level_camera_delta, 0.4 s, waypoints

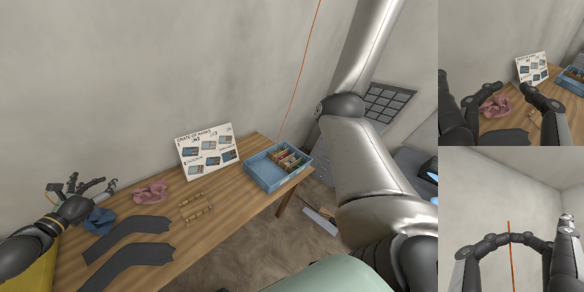R 325 -280 642, 8 -46 88, 100 2 -8, 0, tips 0 -10 129, 23 88 140, 0 4 130, -23 86 142. L -389 419 309, 17 21 96, 99 0 -17, 28, tips 0 24 145, 23 -103 129, 0 -22 147, -23 -102 129. Base. Camera 818, 0 64 77, 100 0 0

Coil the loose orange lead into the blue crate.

R502498518500501500500t500503498i500504498m500496497r500505497 L500500500t500500500i500500500m500500500r500500500 B500500500
